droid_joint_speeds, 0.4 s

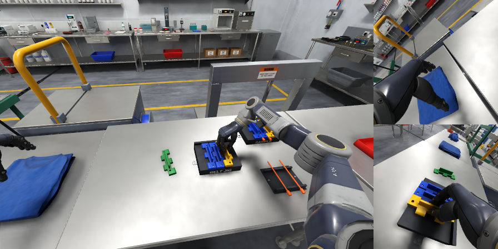R joints 35 79 -88 33 122 -95 -86, 546 -258 80, -26 5 -97, 3 100 4, 2, tips 14 38 124, 24 55 126, 6 56 125, -10 42 57, -21 41 52. L joints 79 70 -50 88 68 -90 -7, 469 487 231, 0 0 -100, -100 0 0, 96, tips 15 12 123, 21 -106 124, 4 -106 125, -13 -107 122, -28 -104 102. Torso joints 599. Base. Camera 118 -11 620, 76 -10 -64, -13 -99 0

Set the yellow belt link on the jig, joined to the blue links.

[0.00, -0.03, 0.00, -0.01, -0.02, 0.02, -0.02, 1.00, 0.000, 0.000, 0.000, 0.000, 0.000, 0.000, 0.000, 0.000, 0.000, 0.000, 0.000, 0.000, 0.000, 0.000, 0.000, 0.00, 0.00, 0.00, 0.00, 0.00, 0.00, 0.00, 0.00, 0.000, 0.000, 0.000, 0.000, 0.000, 0.000, 0.000, 0.000, 0.000, 0.000, 0.000, 0.000, 0.000, 0.000, 0.000, 0.000, 0.000, 0.000, 0.000]
